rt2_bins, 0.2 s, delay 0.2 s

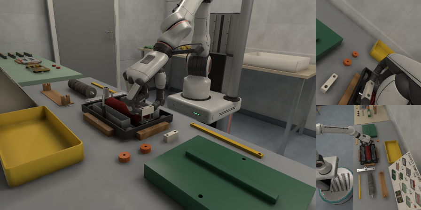R 608 208 879, 2 -1 -100, 100 1 2, 27, tips 23 33 155, 23 99 156, 9 64 89, -15 60 80, -31 59 73. Camera 1016 686 1145, -65 -67 -35, -73 68 4

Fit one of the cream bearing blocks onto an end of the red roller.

0 128 129 118 128 128 128 233 128 128 128 128 128 128 128 128 128 128 128 128 128 128 128
